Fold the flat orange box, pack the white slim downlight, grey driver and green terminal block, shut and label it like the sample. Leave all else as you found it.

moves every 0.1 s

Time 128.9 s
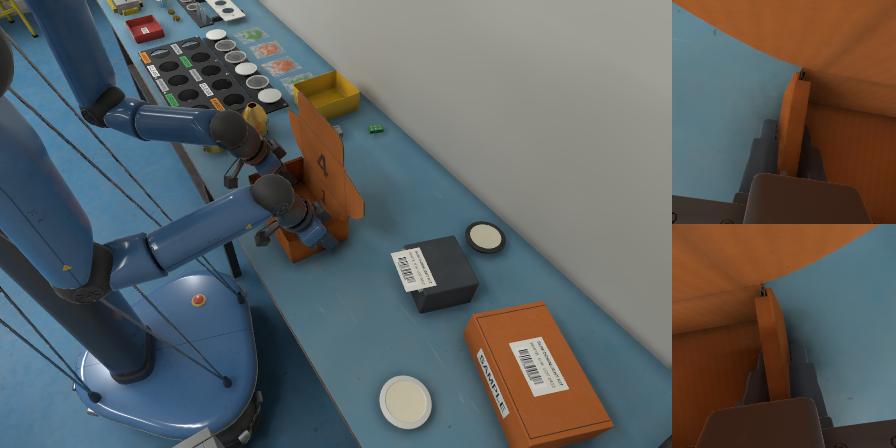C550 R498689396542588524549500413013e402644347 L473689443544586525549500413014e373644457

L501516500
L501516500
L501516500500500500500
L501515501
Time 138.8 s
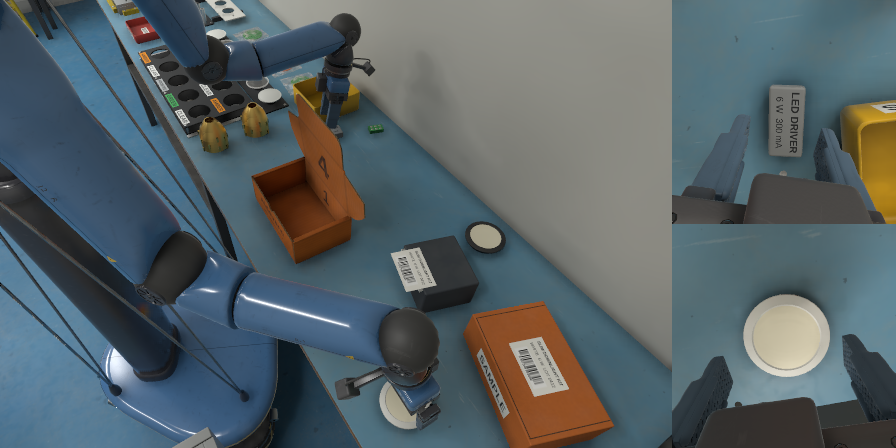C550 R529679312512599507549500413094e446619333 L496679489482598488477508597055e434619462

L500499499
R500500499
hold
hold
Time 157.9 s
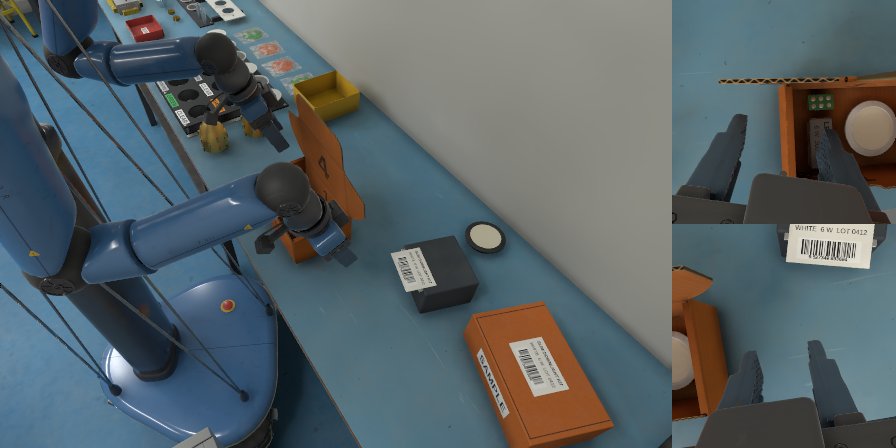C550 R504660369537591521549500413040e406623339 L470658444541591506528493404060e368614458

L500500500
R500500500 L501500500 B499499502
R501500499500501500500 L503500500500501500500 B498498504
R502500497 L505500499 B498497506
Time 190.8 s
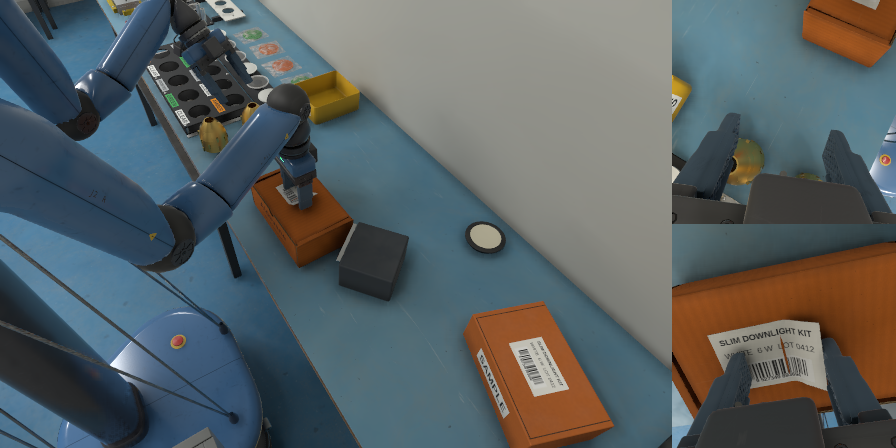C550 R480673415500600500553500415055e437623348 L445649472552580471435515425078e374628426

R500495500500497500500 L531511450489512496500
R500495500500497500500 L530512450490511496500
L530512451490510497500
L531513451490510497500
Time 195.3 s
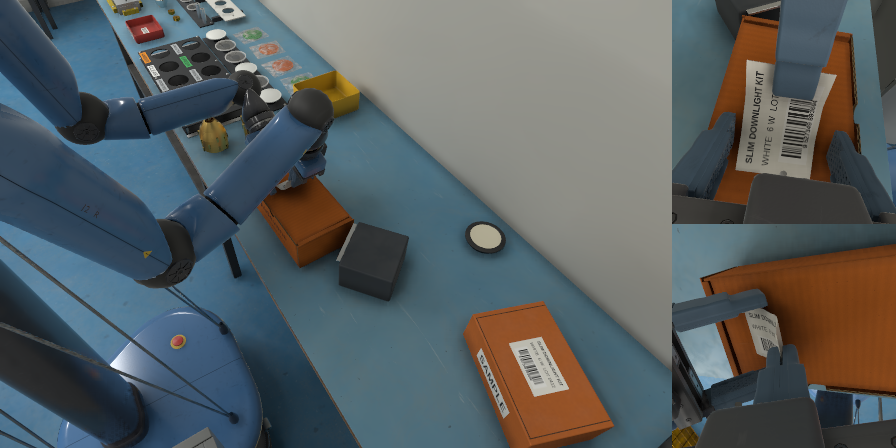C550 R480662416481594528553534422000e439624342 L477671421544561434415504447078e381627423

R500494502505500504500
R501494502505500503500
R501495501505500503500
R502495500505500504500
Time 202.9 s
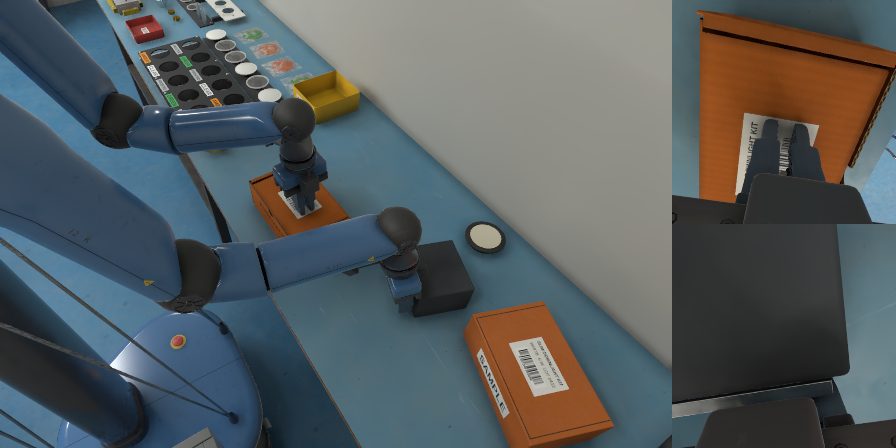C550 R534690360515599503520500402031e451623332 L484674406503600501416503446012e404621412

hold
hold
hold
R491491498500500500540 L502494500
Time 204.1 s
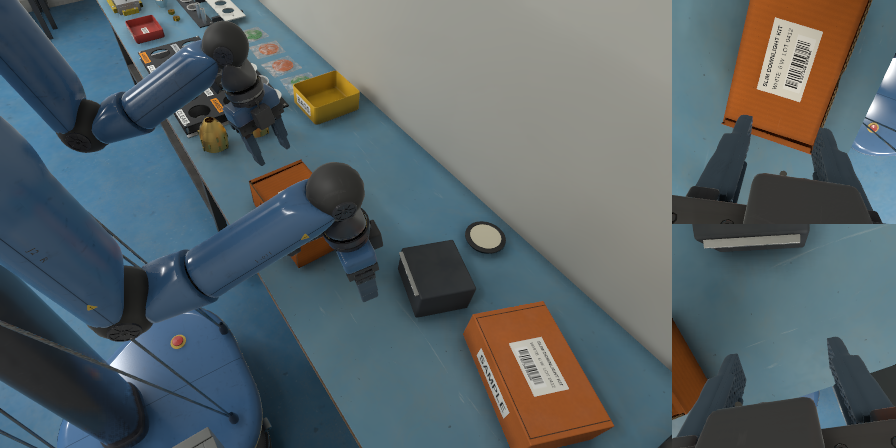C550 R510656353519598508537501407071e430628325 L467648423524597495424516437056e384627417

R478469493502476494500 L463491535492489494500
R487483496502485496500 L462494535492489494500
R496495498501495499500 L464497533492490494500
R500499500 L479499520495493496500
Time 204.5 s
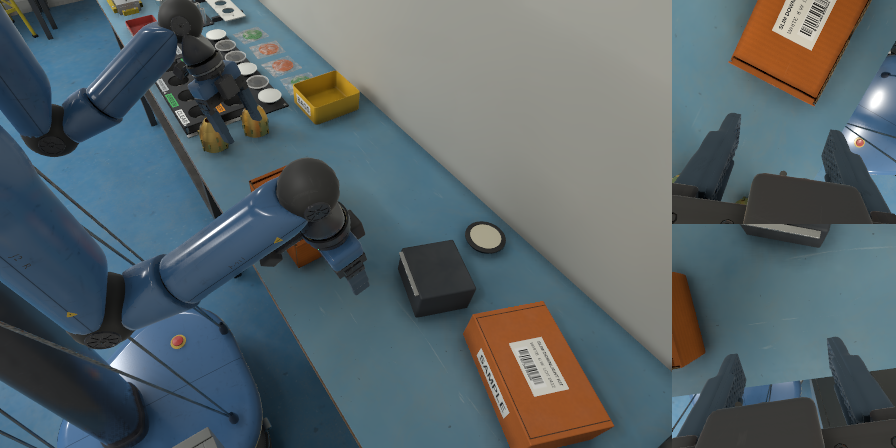C550 R505649351522596514554500416071e424628322 L451645438534593488436514424070e368628416

L494500507
hold
hold
hold
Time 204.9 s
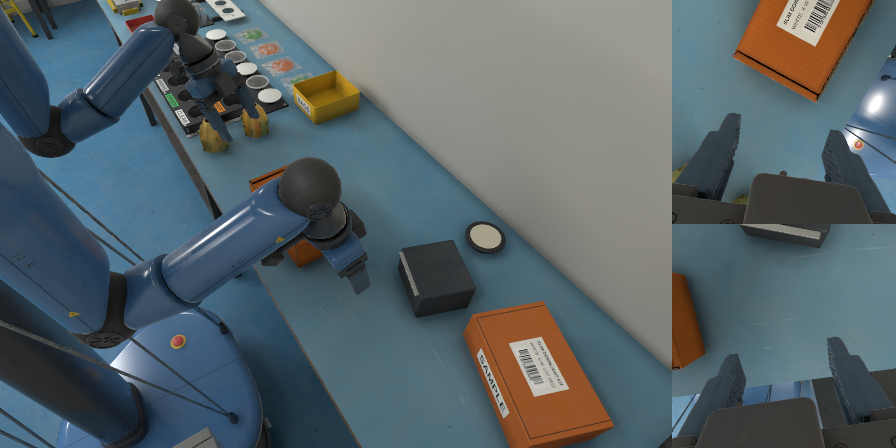C550 R506649351522597514554500416071e424628323 L451645438535593488437514424070e367628415

L499500500
R498499500 L498500501
R498499500 L498500501
hold
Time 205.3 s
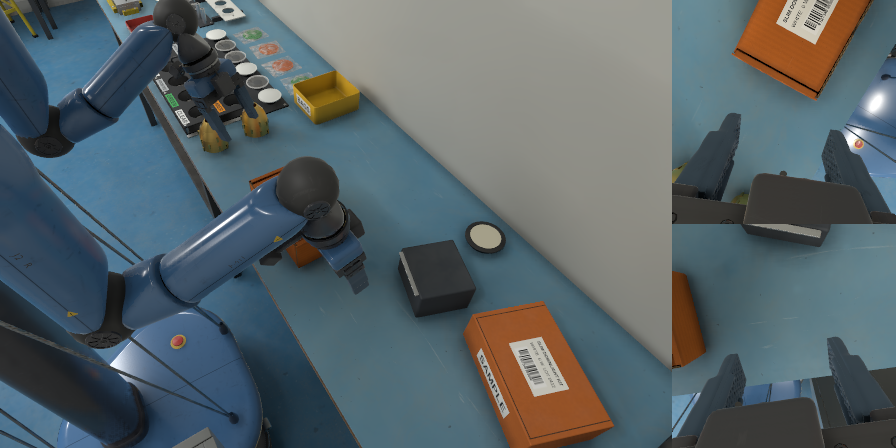C550 R505649351522597514554500416071e424628322 L450645438535593488437514424070e367628415

hold
L500500500
hold
hold
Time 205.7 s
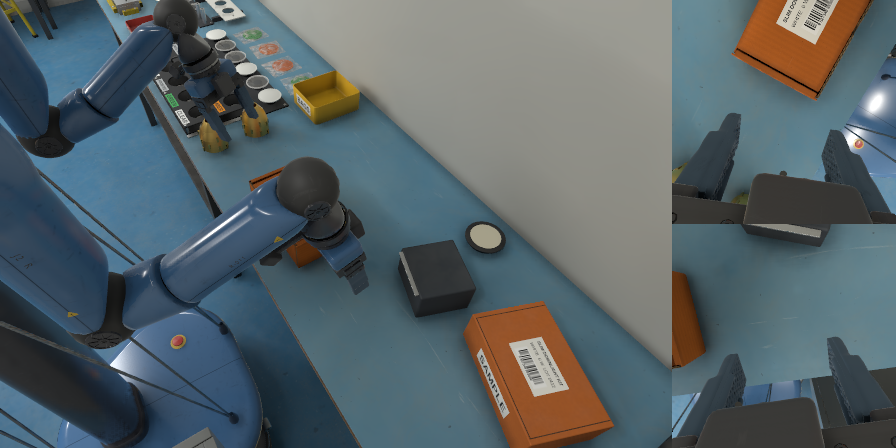C550 R505649351522597514554500416071e424628322 L451645438535593488437514424070e367628415

hold
hold
hold
hold
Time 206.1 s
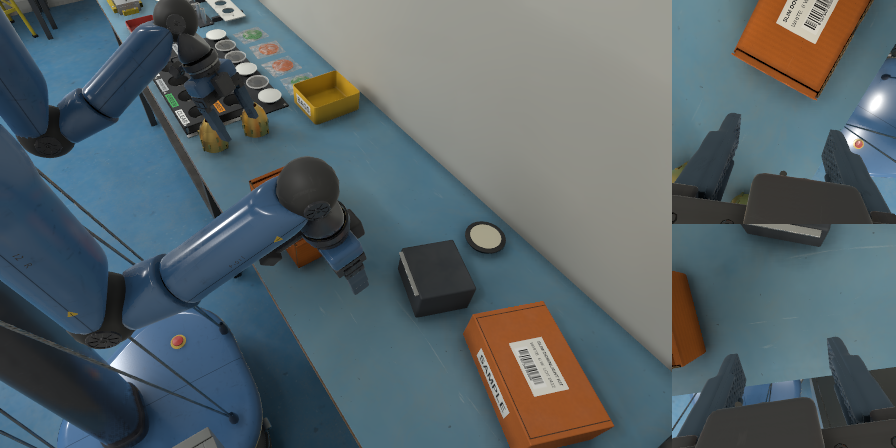C550 R505649351522597514554500416071e424628322 L450645438535593488437514424070e367628415

done
